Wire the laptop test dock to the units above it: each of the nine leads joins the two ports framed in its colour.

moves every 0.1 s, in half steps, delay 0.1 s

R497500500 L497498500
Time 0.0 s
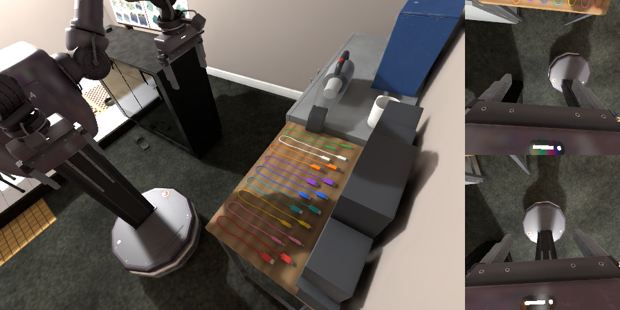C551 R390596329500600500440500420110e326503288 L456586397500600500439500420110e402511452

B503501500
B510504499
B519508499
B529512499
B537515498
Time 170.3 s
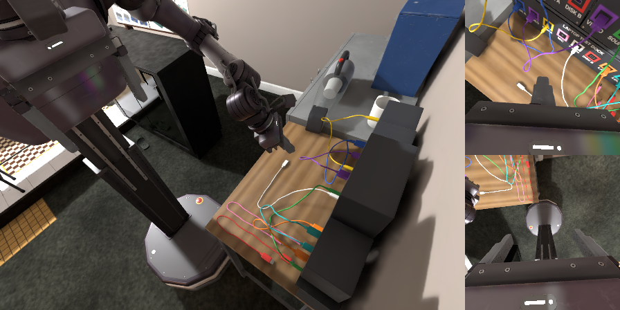C551 R447549311499600500438500422110e382456271 L524631356555584498497500400000e463575439

L476562537501464498500
L482566536498464499500
L489572534498466499532
L500576532500470500500
L507576525500472500500
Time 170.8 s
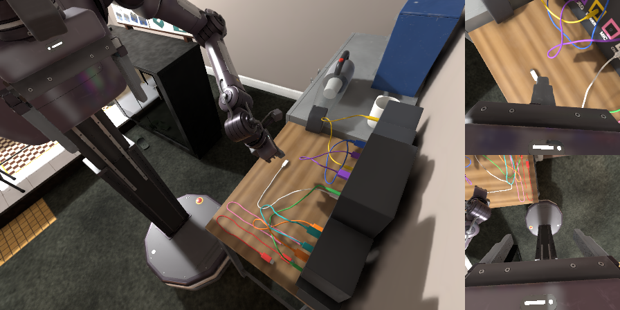C551 R447549311499600500438500421110e382456271 L519650366553583517532500405000e470571438

L509562516500480500500
L509542509500488500500
L504520505500494500500
L499504502
hold
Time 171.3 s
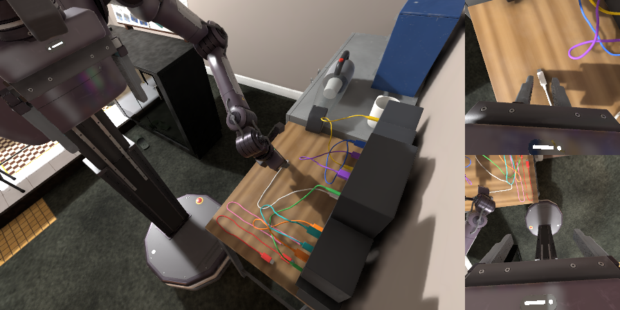C551 R447549311499600500438500422110e382456271 L522665370549583526547500412032e469577432

L497498500
hold
hold
L505504503
L511510508
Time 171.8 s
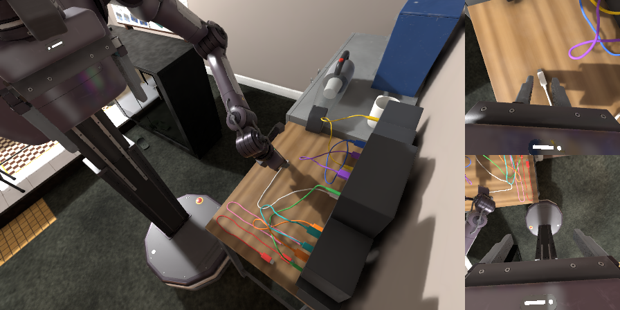C551 R447549311499600500438500421110e382456271 L522665371549583526547500412032e469577432

L508512506
L502512504
L499506502
hold
hold
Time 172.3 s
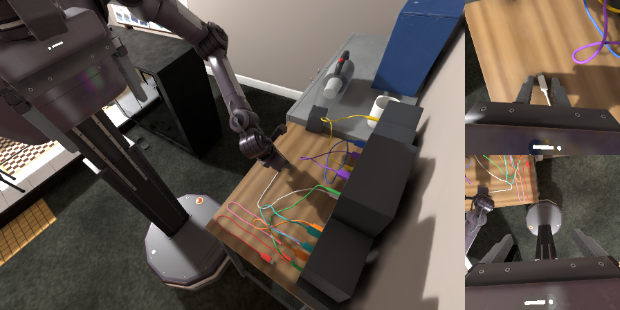C551 R447549311499600500438500421110e382456271 L524668372549583526547500412032e469577431

L498498499501498498468
hold
L497498500500500500500
hold
hold
hold
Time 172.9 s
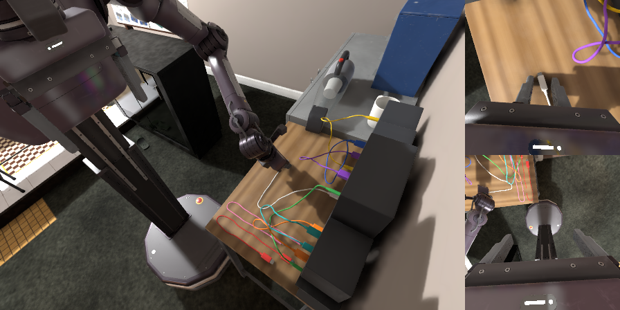C551 R447549311499600500438500422110e382456271 L524668372549583527548500412025e470577431

hold
hold
hold
hold
L482478495500508500500
L471456492500516500500
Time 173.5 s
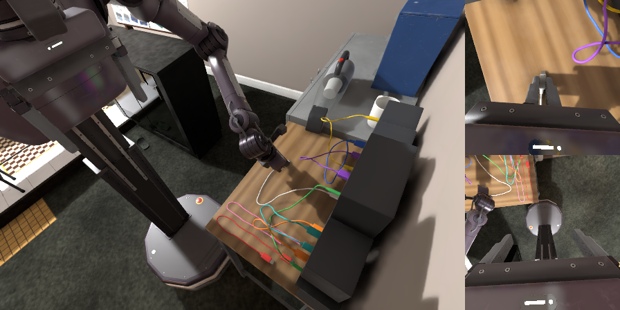C551 R447549311499600500438500421110e382456271 L524668372549583526547500412010e470577431

L488442504500524500500
L513432516500532500500e509446553
L529430521500536500500
L539432520500538500500
L543438518500538500500
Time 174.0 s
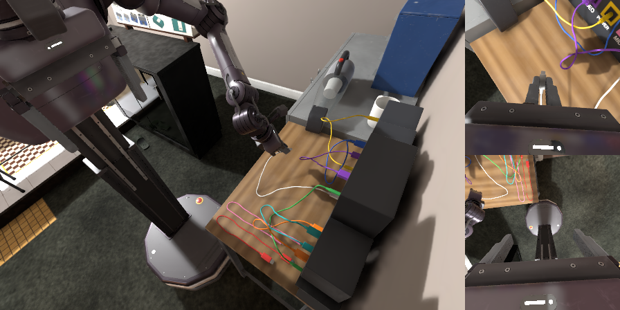C551 R447549311499600500438500421110e382456271 L526651375555583511520500402010e472565443

L550442516500536500500
L556444515500536500500
L558446514500536500500e540412513
L561448514500536500500
L562448512500536500500
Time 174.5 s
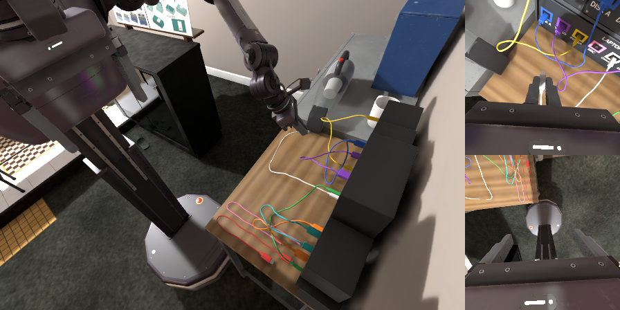C551 R447549311499600500438500421110e382456271 L541635379555583491484500401010e478544451

L564452503500536500500
L567460491500536497500
L573472476500534497500
L575484460500532500500
L569494451500526500500
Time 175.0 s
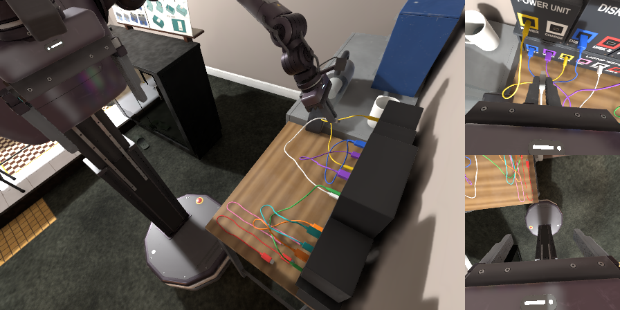C551 R447549311499600500438500421110e382456271 L561625376549583473452500412010e483535450

L560498449500520500500
L547498457500512500500
L532498469500506500500
L515498486
hold
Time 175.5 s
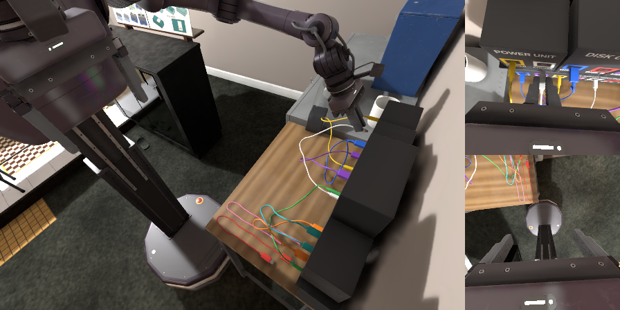C551 R447549311499600500438500422110e382456271 L576626365544583466440500420010e487554437

L496496502
hold
hold
L498498496
L500496493
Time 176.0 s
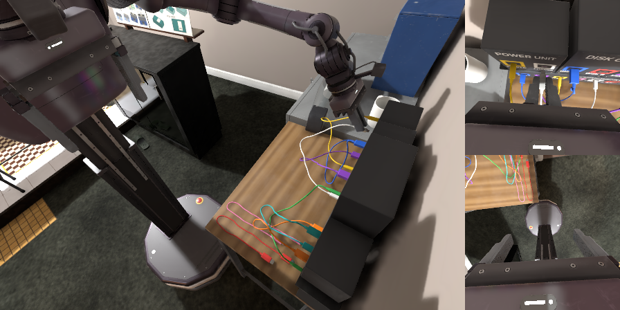C551 R447549311499600500438500421110e382456271 L576625365545583466440500420010e487555436

L502496494
L505496496
L505496496
L505498493
L509496491
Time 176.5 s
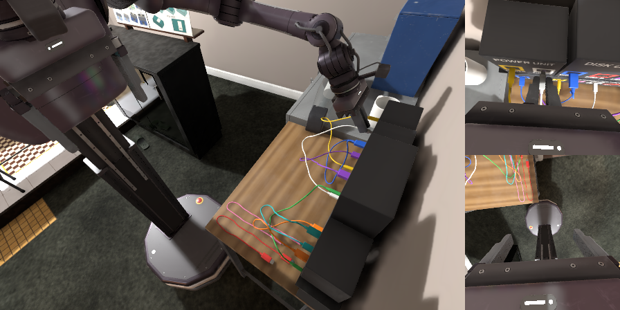C551 R447549311499600500438500421110e382456271 L577625364545583467440500420010e488556434

L511496488
L519496484
L521494481500500497500
L519494484
hold
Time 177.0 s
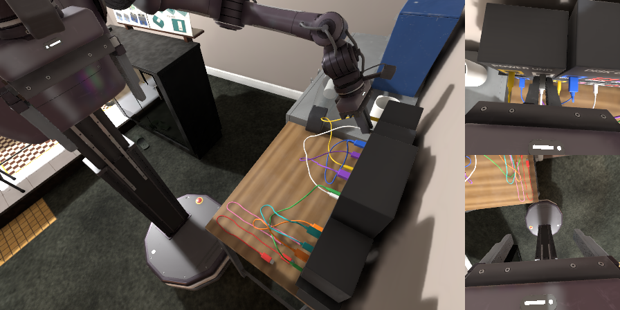C551 R447549312500600500438500421110e382456271 L579625363543584468440501420010e490557430

hold
L506496495
L497496500
L494496501
L494496501
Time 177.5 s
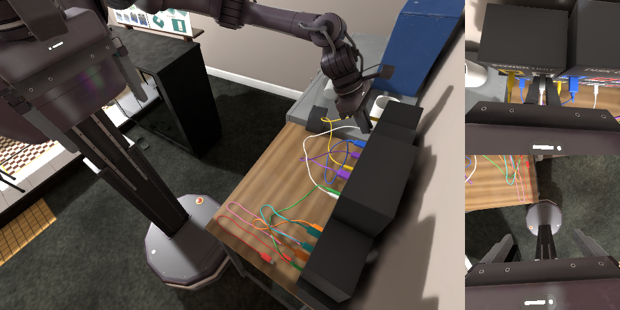C551 R448549311499600500438500422110e382456271 L579625363544584467440501420010e490557432

L494496501
hold
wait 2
L496496499500500500511
hold
L497494500
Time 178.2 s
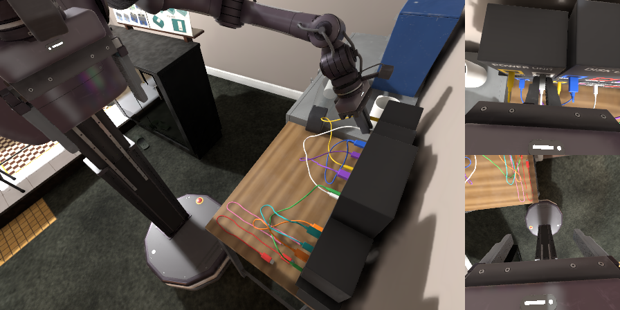C551 R447549311499600500438500422110e382456271 L579625363545583467440500420010e489557433

hold
hold
hold
hold
hold
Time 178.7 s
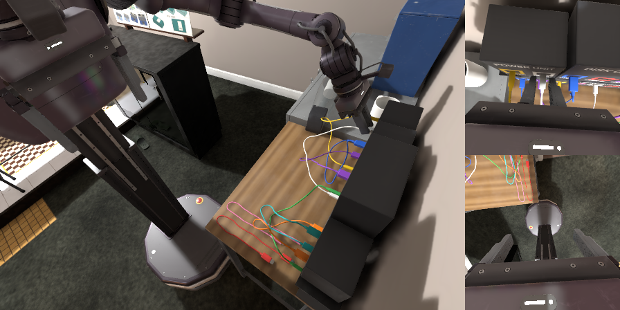C551 R447549311499600500438500421110e382456271 L579625363545583467440500420021e489557433

hold
L496498499
hold
L494494501
L481478506
L462462512
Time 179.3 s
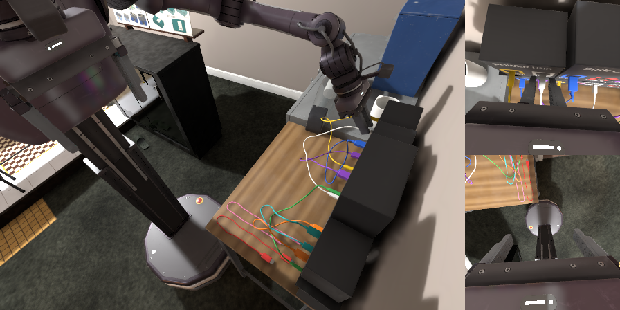C551 R447549311499600500438500421110e382456271 L578624363545583467440500420021e489557433

L434460507500500503500
L410466493502500504500
L397480479504500505500
L396498471505500506500e494482515
L398514468505500506500
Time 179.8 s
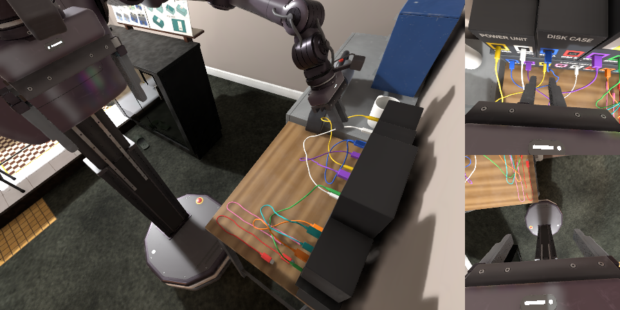C551 R447549311499600500438500421110e382456271 L556617361542585469440500420021e485547444

L401526467505500506500
L401534467504500508500
L403538468504500508500
L404542467505500506500
L406546463505502506500
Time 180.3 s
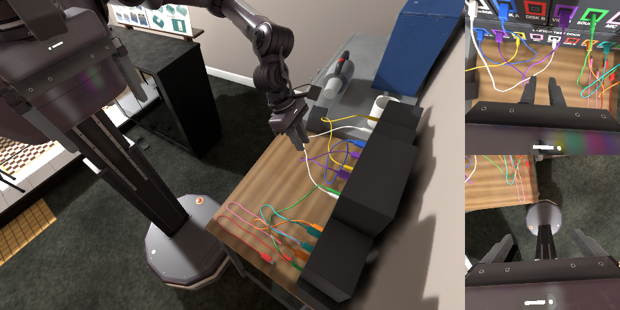C551 R447549311499600500438500422110e382456271 L530626352537589473441500420021e483551444

L412548458504500508500
L416552456506500509500
L416556456507500507500
L419556455505500506500
L421556452504500505500
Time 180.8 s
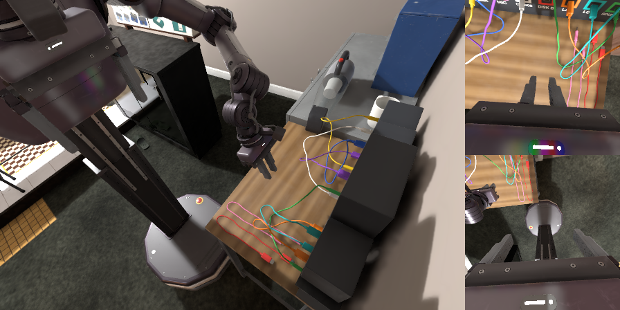C551 R447549311499600500438500421110e382456271 L506641340530593478440500420021e478568434

L423556449504502505500
L433554449504500505500e490538449
L445550449502500504500
L459540457
L472528471502500501500
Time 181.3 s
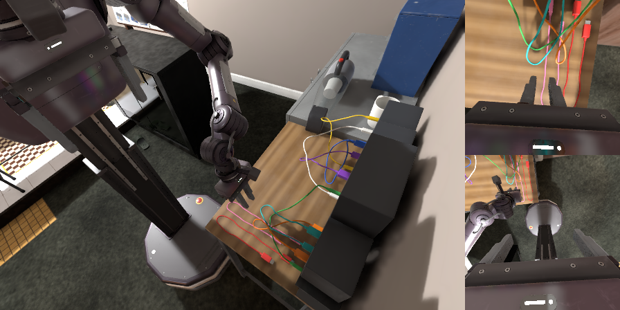C551 R447549311499600500438500421110e382456271 L488656326526595481440500420021e473580421

L486514485
hold
L497498500
hold
L498502499
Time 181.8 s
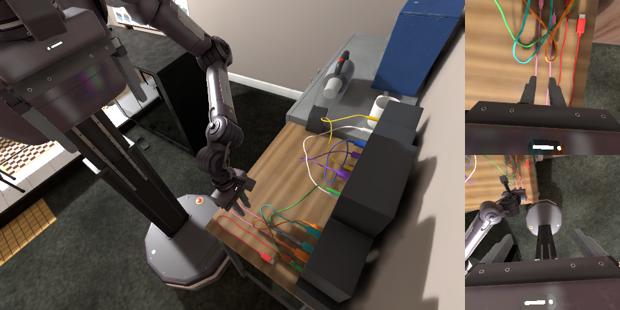C551 R447549311499600500438500421110e382456271 L486659323525595482440501420021e473582417

L503522495
L512538489499500502500
L523534482
L528522478
L521516483
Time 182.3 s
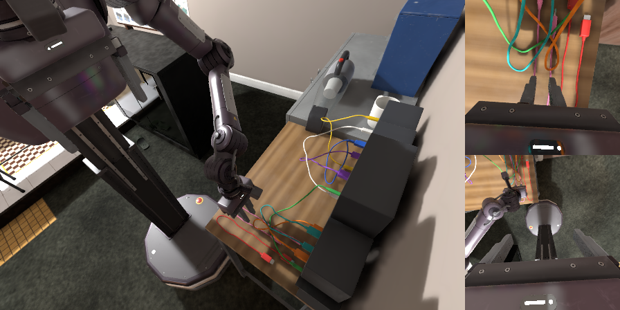C551 R447549311499600500438500422110e382456271 L490666320524595482440500420021e474583414

L509514491
L495508504
L481502513
L463502528
L449500538
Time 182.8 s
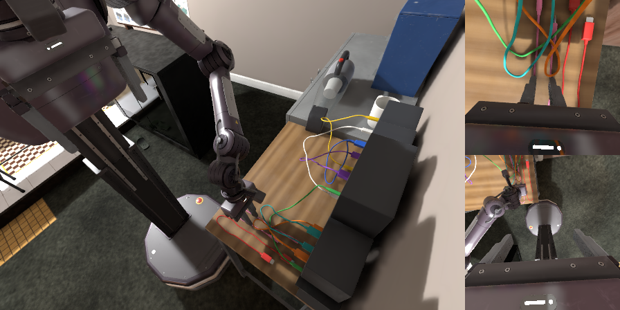C551 R447549311499600500438500421110e382456271 L490668320525595481440500420021e474583412

L444500541e504486532
L445502540
L447502541
L445502540
L449502538
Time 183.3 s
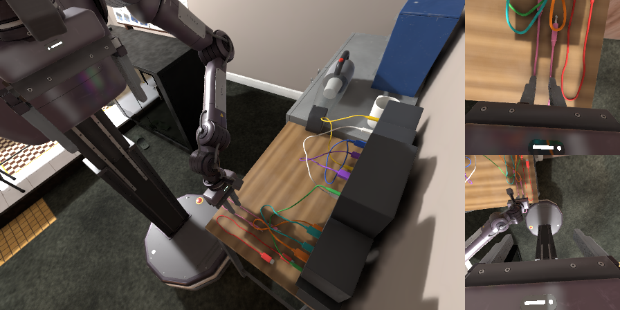C551 R447549311499600500438500422110e382456271 L476668331525595481441500420021e474580421

L455498532
L473486520
L492470504500500497500
L506448492494500491500
L511434488489502485500
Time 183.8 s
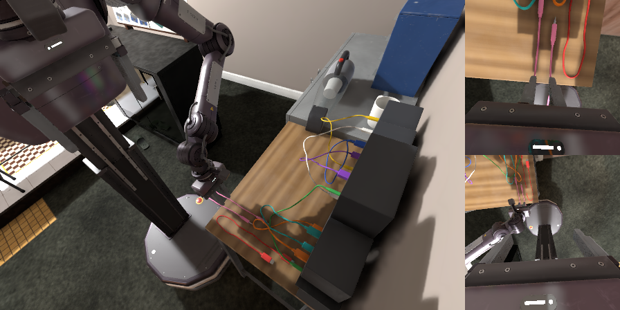C551 R447549311499600500438500421110e382456271 L469664336526595480440500420021e475577426

L509456494491500489500
L501486498
L497498500
hold
hold
hold
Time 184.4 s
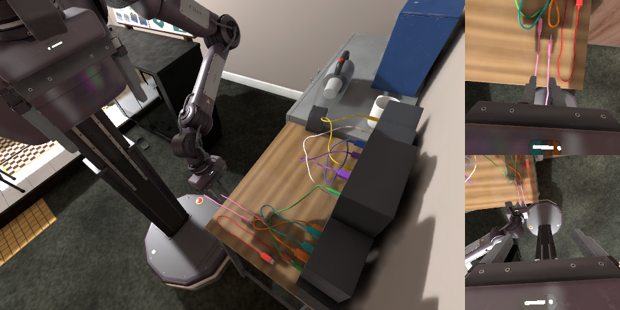C551 R447549311499600500438500421110e382456271 L471656335532592476440499420021e480572427

hold
L498500499
hold
L497500500
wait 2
L516510491497500493478
L538520480494500488500
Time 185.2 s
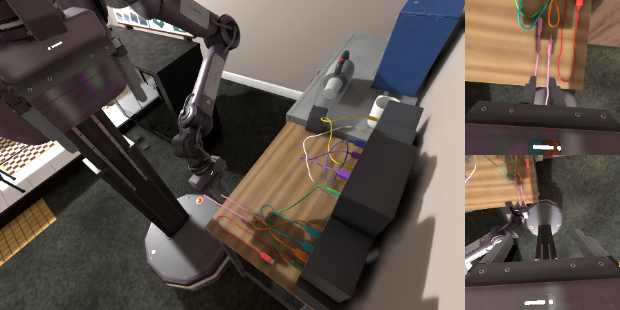C551 R447549311499600500438500421110e382456271 L471657334532591475440500420021e480572427

L559528471487500484500
L570532466485500480500e524500463
L572524463485500480508e519504459
L565512460487500481500
L549504466490500486500
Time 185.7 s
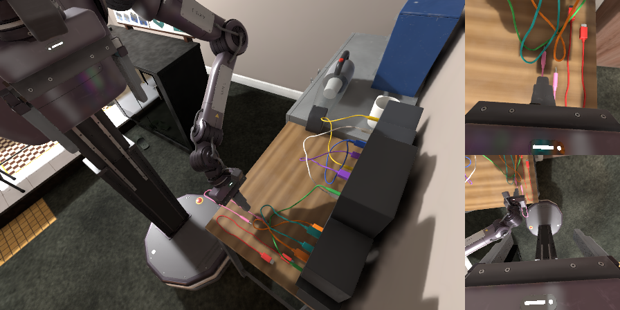C551 R447549311499600500438500422110e382456271 L489664325547581465441500420000e485572418

L532500476493500493500
L516498487496500495500
hold
hold
hold
hold
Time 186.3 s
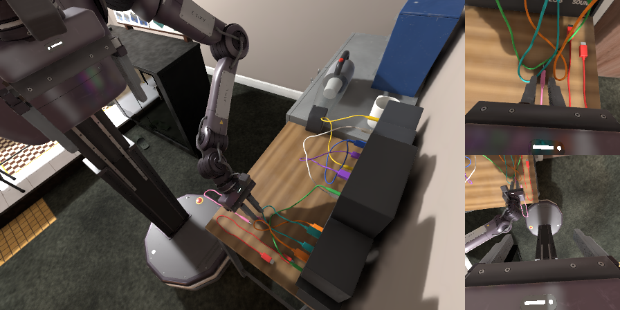C551 R447549311499600500438500421110e382456271 L496665321552577462440500420020e486574414

hold
L501506496497502498500
L506512492496502495500
L505514493498502496500
L500512497
L497506500
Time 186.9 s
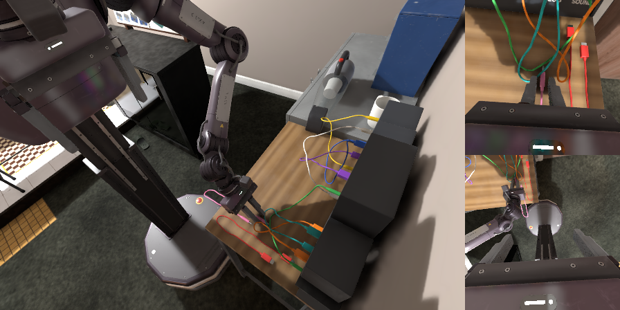C551 R447549311499600500438500421110e382456271 L497667320553575460439500421020e485575412

hold
L497500500498500499480
hold
L497498500500500500500
hold
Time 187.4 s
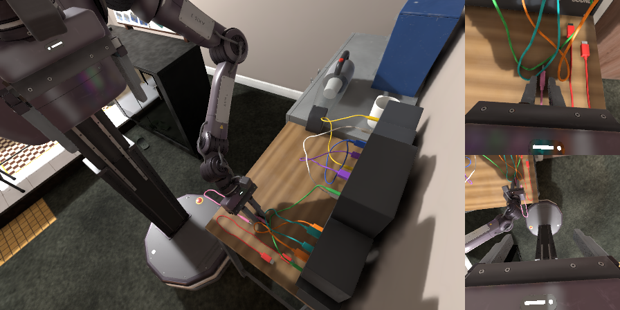C551 R447549311499600500438500421110e382456271 L497668320553574459439500421017e485575412

hold
hold
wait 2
L485484511
L469470527
L461464548e511478530
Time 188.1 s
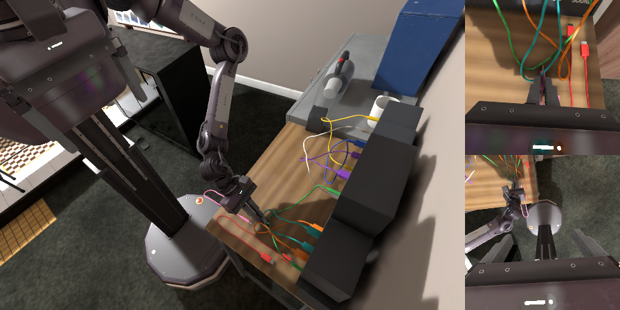C551 R447549311499600500438500421110e382456271 L496667321553575459439500421007e485575413

L462462564e512470538
L490452571500500500500e514456554
L520446573e516438565
L541444570502500501500
L551448567
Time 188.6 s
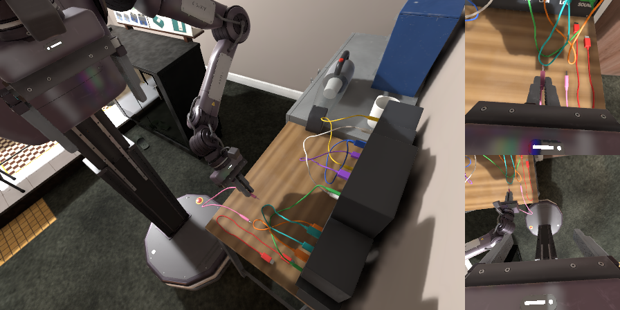C551 R447549311499600500438500421110e382456271 L492655338553575459439500421007e489564426

L560458561500498500500
L569468558
L578480552
L585488542502500501500
L589494519
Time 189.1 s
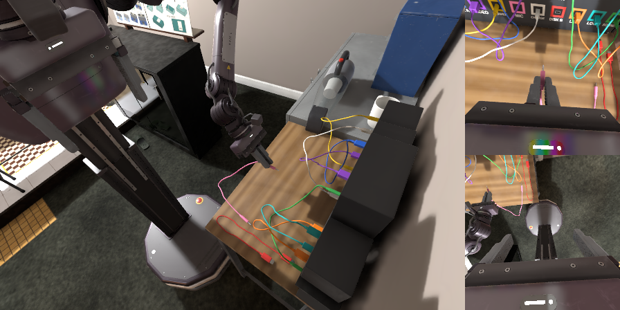C551 R447549311499600500438500421110e382456271 L510644355553575460440500420007e489543442

L593500492
L589508470502500501500
L586514458e526524460
L584522461
L579528467
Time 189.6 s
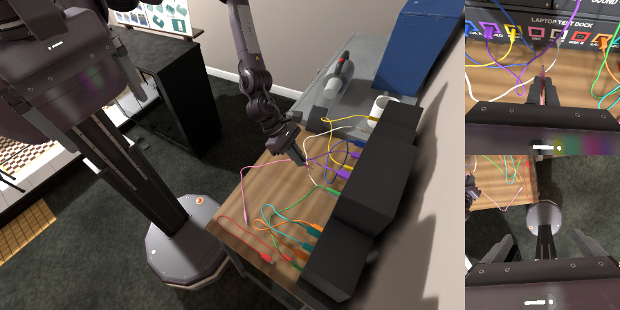C551 R447549311499600500438500422110e382456271 L536646352552576461440500420007e493542438

L567530474
L557524479
L543514481
L529506483
L512500489
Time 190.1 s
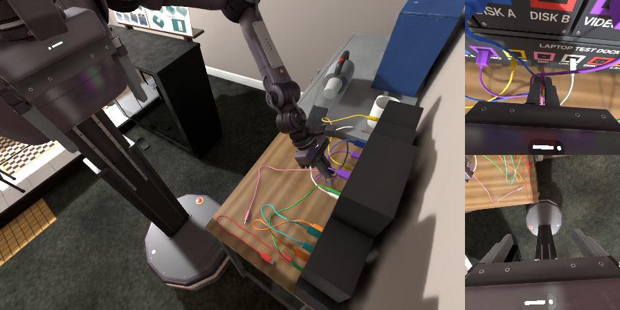C551 R447549311499600500438500421110e382456271 L554654345551576461440500420007e497551427

hold
hold
L499498502
hold
hold
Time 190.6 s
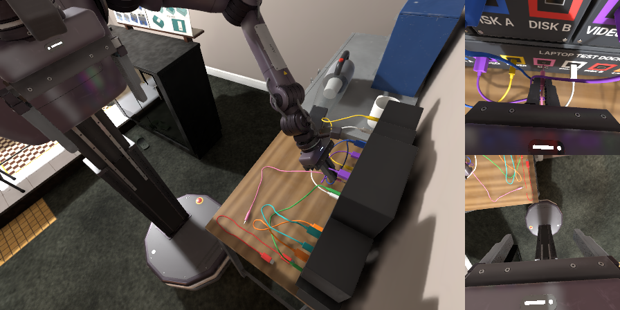C551 R447549311499600500438500421110e382456271 L556654343552576461440500420007e497552425

hold
L500498497500498500500
L502498497502498501500
L505498493
L505496493
L506496492
